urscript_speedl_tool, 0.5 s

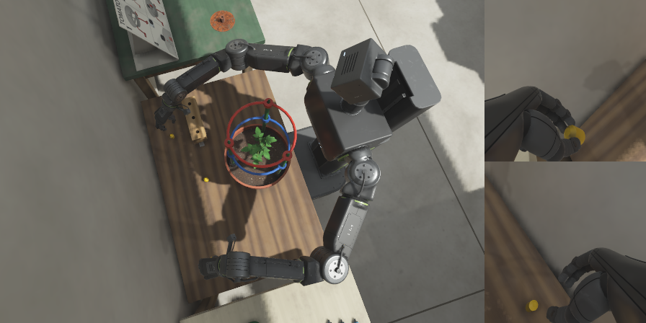R -329 1113 439, 2 100 0, -81 1 -58, 34, tips 13 16 105, 20 63 105, 6 63 105, -8 34 55, -18 33 50. L -114 996 -112, -1 100 -2, 98 1 19, 14, tips 14 -25 104, 20 -52 105, 5 -51 105, -8 -34 48, -18 -33 44. Base. Camera 1267, -1 97 24, 100 1 0

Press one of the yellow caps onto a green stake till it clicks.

speedl(in_tool([-0.008, 0.015, 0.164, -0.01, 0.00, 0.05]), a=5) # right
rq_move(148) # right
set_thumb([0.000, 0.000, 0.000]) # right
set_index([0.000, 0.000, 0.000]) # right
set_middle([0.000, 0.000, 0.000]) # right
set_ring([0.000, 0.000, 0.000]) # right
set_little([0.000, 0.000, 0.000]) # right
speedl(in_tool([0.104, 0.104, -0.179, 0.00, 0.00, 0.48]), a=5) # left
rq_move(254) # left
set_thumb([0.000, 0.000, 0.000]) # left
set_index([0.000, 0.002, 0.000]) # left
set_middle([0.000, 0.000, 0.000]) # left
set_ring([-0.002, -0.002, -0.002]) # left
set_little([0.000, -0.002, -0.002]) # left
set_base([0.000, 0.000, 0.000])
